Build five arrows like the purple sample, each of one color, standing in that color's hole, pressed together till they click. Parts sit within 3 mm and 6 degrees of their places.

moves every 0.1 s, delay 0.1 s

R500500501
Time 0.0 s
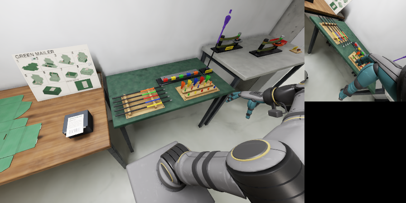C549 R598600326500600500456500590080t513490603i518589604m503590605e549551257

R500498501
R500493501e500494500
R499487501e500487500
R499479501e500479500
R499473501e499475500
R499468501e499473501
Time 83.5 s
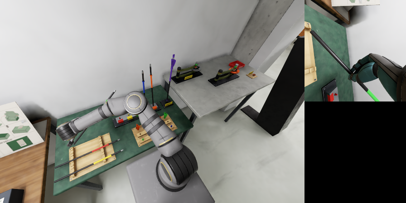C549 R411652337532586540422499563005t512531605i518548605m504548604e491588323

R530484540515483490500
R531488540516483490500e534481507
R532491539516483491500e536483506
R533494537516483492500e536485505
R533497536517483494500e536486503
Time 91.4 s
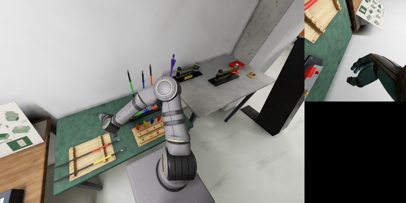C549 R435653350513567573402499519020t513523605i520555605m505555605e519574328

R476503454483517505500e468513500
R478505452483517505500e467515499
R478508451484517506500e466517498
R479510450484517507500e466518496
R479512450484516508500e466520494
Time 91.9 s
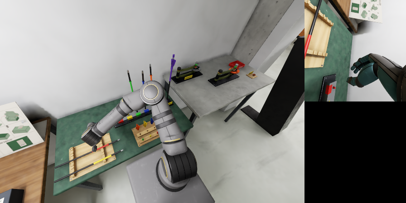C549 R426656330522584550409499542020t513523605i520555605m505555605e506580327

R479515450485516509500e467521492
R479517450485517510500e467523491
R479520451486517511500e467525489
R479522453486517511500
R478525455487516511500
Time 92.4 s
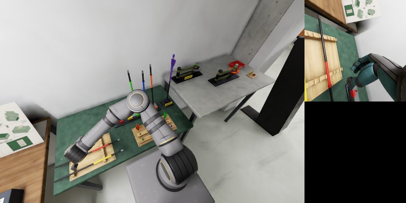C549 R418662310520594528421499561020t513523605i520555605m505555605e492588324

R477527457487517512500
R475530460488517513500
R473532464489517513500
R470537468491517512500e472537475
R470542473493517510500
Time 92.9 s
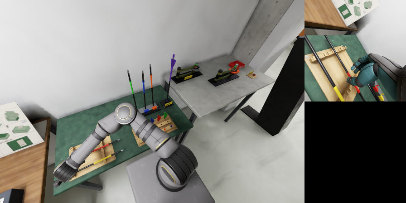C549 R408674292508599507438500578020t513523605i520555605m505555605e479599316

R477550482496515507500
R488556491498512504500
R496548498
R500534500
R500517500500501500500
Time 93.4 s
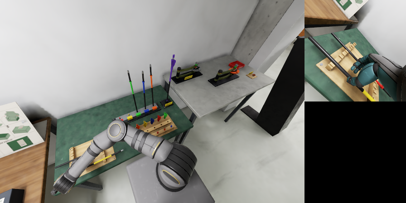C549 R399694284500600500455500589020t513523605i520555605m505555605e471615305

hold
hold
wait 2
R501499501t500508500i499496500m498494499
Rm498493498
Rt501509499i499496500m499493498
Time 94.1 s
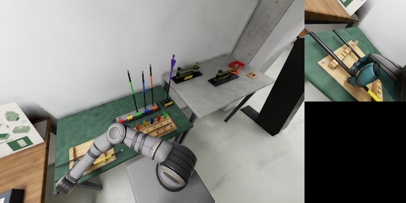C549 R399699284500600500455500589017t513524605i519554605m505554605e470617304

Rt502510498i499495499m500493497
Rt502512497i499494499m500493498
Rt501513496i499494498m500493497
Rt501513496i500494498
Rt500514496i500493498
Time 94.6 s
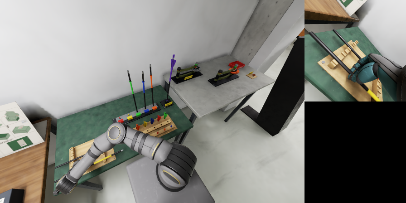C549 R399699284500600500455500589005t513530605i518549605m503548604e470617304

hold
Ri499494498
hold
hold
R500477501501500499500
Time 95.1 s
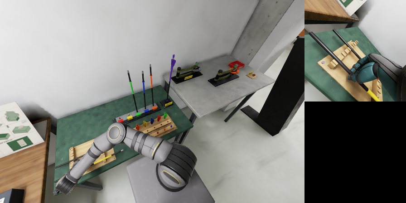C549 R399699284500600500455500589005t513530605i518548605m503548604e470617304

R501454501502500497500e502478507
R507437506504498493500e504470510
R515436512506496488500
R520440521508492485500
R522446529509488484500
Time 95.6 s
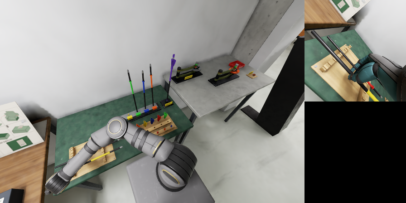C549 R401682286506600504454500589005t513531605i518548605m503548604e471609307

R522452536510484484500
R520456542511483484500
R518460547511482485500
R515463551512483486500e525475518
R514467554512483487500
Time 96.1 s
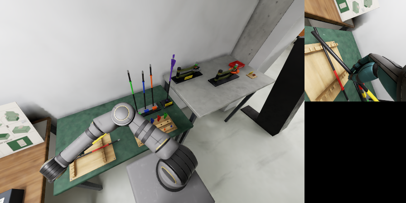C549 R409664298523595519438499579005t513531605i518548605m503548604e479594314

R513471556513483487500
R512474559514482488500
R513477560515482489500
R513481560515483489500e527484512
R513484559516483490500e528486512
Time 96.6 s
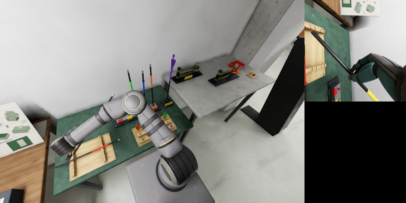C549 R414650324532583545419500559005t513531605i518548605m503548604e490585321

R514488557516483491500e528488511
R515491556516482492500e529488510
R517495552516482493500
R518497550517483493500
R520500545517483495500
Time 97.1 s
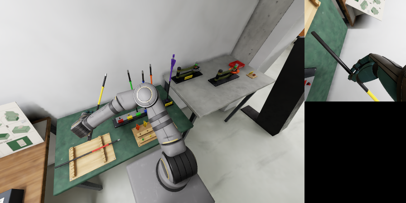C549 R420645348528566570407500537005t513531605i518548605m503548604e501579325

R523500541518483495500
R527502534518482496500e531492506
R530502529518482497500e533493505
R533502523517482498500e535495505
R535502519517482499500e536497504
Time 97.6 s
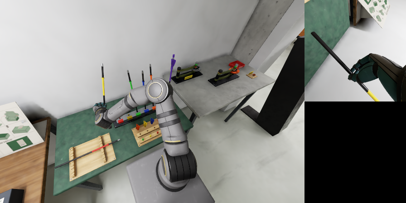C549 R428644365511544589401500513005t513531605i518548605m503548604e513576327

R536502516518482499500e537499504
R536502516518483500500e537503505
R536504516518482501500e538508506
R536506517518482502500e538514507
R536512517518482503500
